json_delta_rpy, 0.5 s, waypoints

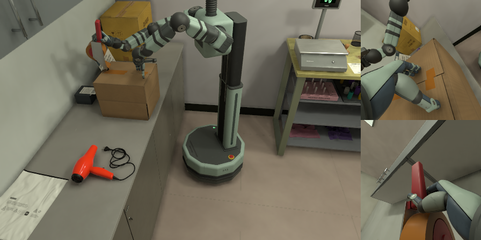R 720 -33 1263, 44 90 -1, 34 -16 93, 0, tips 37 36 98, 14 51 105, 4 38 101, -10 40 99. L 508 58 1064, 0 -3 -100, 4 100 -3, 81, tips 13 9 102, 18 -89 104, 3 -90 105, -11 -90 102. Base. Camera 653 1513 1895, -19 -74 -64, -96 28 -4

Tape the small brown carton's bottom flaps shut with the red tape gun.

{"right": {"position": {"x": -22.0, "y": -4.0, "z": 50.0}, "rotation": {"roll": -3.3, "pitch": -5.5, "yaw": -2.0}, "grip": 0.01, "thumb": {"thumb_x": -14.5, "thumb_y": 33.8, "thumb_z": -24.8}, "index": {"index_x": 2.4, "index_y": -28.9, "index_z": -15.6}, "middle": {"middle_x": -0.5, "middle_y": -7.7, "middle_z": -5.2}, "ring": {"ring_x": 0.0, "ring_y": -0.2, "ring_z": -0.1}}, "left": {"position": {"x": -0.2, "y": 0.6, "z": -6.9}, "rotation": {"roll": -0.5, "pitch": 0.4, "yaw": 0.0}, "grip": 0.87, "thumb": {"thumb_x": -1.4, "thumb_y": -2.4, "thumb_z": 0.6}, "index": {"index_x": 0.3, "index_y": -0.1, "index_z": 0.0}, "middle": {"middle_x": 0.9, "middle_y": 2.9, "middle_z": 0.8}, "ring": {"ring_x": 0.8, "ring_y": 0.6, "ring_z": 0.3}}, "base": {"forward": 0.0, "left": -0.2, "turn_left": 0.0}}
